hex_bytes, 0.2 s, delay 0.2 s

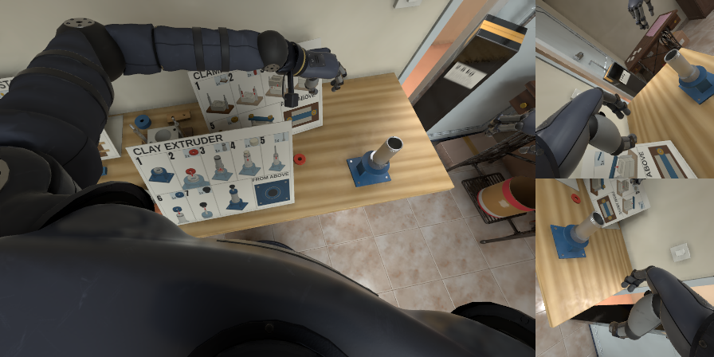R 603 495 303, 22 95 24, -73 -1 68, 65, tips 15 7 124, 23 87 125, 6 87 125, -10 40 66, -21 40 60. L 154 487 463, 24 93 28, -95 28 -12, 35, tips 15 -23 124, 23 -72 125, 6 -73 125, -10 -40 66, -21 -39 59. Base. Head 18 68. Camera 758, 0 93 37, 100 0 0

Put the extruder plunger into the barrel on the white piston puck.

800800800800800800523800800800800800800800800800800800800800800800749A747C379D7CE890B8F80082A80A80D7E580A80C7F580A7FE8018057FE80E7FD800800800800800
